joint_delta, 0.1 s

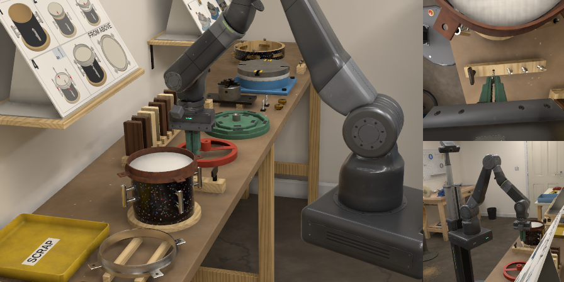R joints -17 41 93 0 46 -95, 526 74 937, 0 0 -100, 93 38 0, 4. Torso joints 509. Base. Camera -594 1350 1618, 60 -72 -36, -78 -63 -3

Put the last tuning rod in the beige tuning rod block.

R501505500500495499496 B500500500
